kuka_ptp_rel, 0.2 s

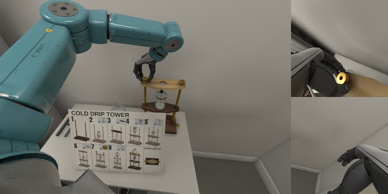R joints 104 60 -78 63 83 -70 3, 611 -490 397, 0 0 -100, 100 -1 0, 86, tips 15 -4 124, 24 97 126, 6 97 125. L joints 120 33 -115 86 86 -108 139, 533 303 342, 0 0 -100, 6 -100 0, 24, tips 15 -26 124, 24 -66 125, 7 -66 125. Torso joints 309. Base. Head 33 42. Camera 138 45 651, 62 40 -67, 54 -84 0

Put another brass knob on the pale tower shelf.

R: PTP_REL {A1 0.04, A2 0.27, A3 0.01, A4 0.46, A5 -0.03, A6 -0.04, A7 0.20}
R: GRIP(86.2)
L: PTP_REL {A1 1.39, A2 3.11, A3 0.05, A4 7.00, A5 -4.50, A6 3.21, A7 -6.46}
L: GRIP(8.8)
L: SET_thumb({thumb_x 0.9, thumb_y -8.6, thumb_z -1.0})
L: SET_index({index_x 0.2, index_y -1.1, index_z 0.3})
L: SET_middle({middle_x -0.2, middle_y -0.8, middle_z -0.9})
